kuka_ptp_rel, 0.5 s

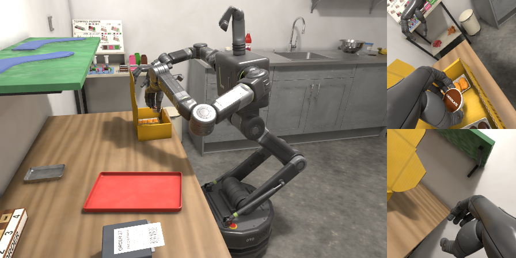R joints 57 94 -54 124 54 -20 37, 497 -336 152, 50 18 -85, 80 28 53, 36, tips 15 21 124, 21 72 125, 4 73 125, -13 73 121, -28 75 109. L joints 78 25 -58 103 86 -80 -19, 449 -10 117, 5 1 -100, -2 100 1, 42, tips 15 -19 124, 21 -76 125, 4 -77 125, -12 -71 122, -28 -73 109. Torso joints 206. Base. Camera 668 1261 595, -28 -87 -42, -96 29 2

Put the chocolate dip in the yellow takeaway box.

R: PTP_REL {A1 -0.02, A2 0.02, A3 -0.02, A4 -0.04, A5 0.06, A6 0.08, A7 -0.06}
R: GRIP(36.5)
L: PTP_REL {A1 -0.66, A2 -0.61, A3 -0.51, A4 -0.45, A5 -0.35, A6 0.51, A7 -1.46}
L: GRIP(27.4)
